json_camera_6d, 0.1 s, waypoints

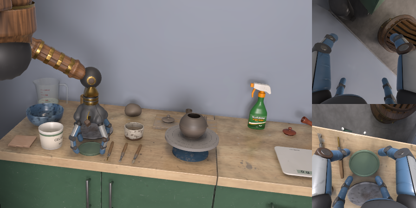R -263 161 1491, -6 93 37, -74 -29 61, 118, tips 0 -69 179, 69 0 179, 0 69 179, -69 0 179. L -970 49 1327, -6 93 37, 99 10 -9, 195, tips 0 110 179, 110 0 179, 0 -110 179, -110 0 179. Camera 753, 6 -92 -38
{"right": {"position": [-0.263, 0.161, 1.491], "rotation": [-0.673, 0.240, -0.700, -0.737, -0.292, 0.609], "gripper": 0.118, "thumb": [0.000, -0.069, 0.179], "index": [0.069, 0.000, 0.179], "middle": [0.000, 0.069, 0.179], "ring": [-0.069, 0.000, 0.179]}, "left": {"position": [-0.970, 0.049, 1.327], "rotation": [0.124, -0.365, 0.923, 0.991, 0.099, -0.094], "gripper": 0.195, "thumb": [0.000, 0.110, 0.179], "index": [0.110, 0.000, 0.179], "middle": [0.000, -0.110, 0.179], "ring": [-0.110, 0.000, 0.179]}}

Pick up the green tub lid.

{"right": {"position": [-0.264, 0.169, 1.494], "rotation": [-0.665, 0.247, -0.705, -0.745, -0.291, 0.600], "gripper": 0.108, "thumb": [0.000, -0.064, 0.178], "index": [0.064, 0.000, 0.179], "middle": [0.000, 0.064, 0.179], "ring": [-0.064, 0.000, 0.178]}, "left": {"position": [-0.970, 0.050, 1.327], "rotation": [0.124, -0.366, 0.922, 0.991, 0.100, -0.094], "gripper": 0.195, "thumb": [0.000, 0.110, 0.179], "index": [0.110, 0.000, 0.179], "middle": [0.000, -0.110, 0.179], "ring": [-0.110, 0.000, 0.179]}}
